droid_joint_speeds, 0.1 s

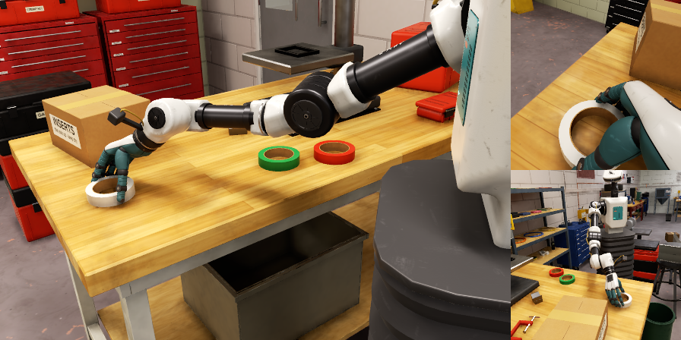R joints 51 14 32 -157 38 -161, 737 -237 26, 27 38 -88, 87 -50 5, 95, tips 15 -9 124, 21 99 126, 4 101 125, -13 98 121, -27 97 106. Torso joints 420. Camera 138 542 490, 28 -86 -43, -96 -29 -4

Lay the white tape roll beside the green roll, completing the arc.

[-0.03, 0.03, 0.33, -0.08, 0.29, 0.14, 0.18, 0.000, 0.000, 0.000, 0.000, 0.000, 0.000, 0.000, 0.000, 0.000, 0.000, 0.000, 0.000, 0.000, -0.010, 0.000, 0.000]
